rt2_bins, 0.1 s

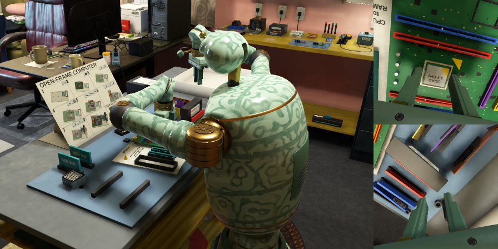R 445 -418 1002, 0 0 -100, 80 -60 0, 26. L 431 -101 869, 1 -1 -100, 16 -99 1, 42. Base. Camera -293 1085 1595, 42 -80 -44, -88 -47 2

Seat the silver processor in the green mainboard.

0 128 128 128 128 128 128 194 129 131 135 128 129 130 93 128 128 128
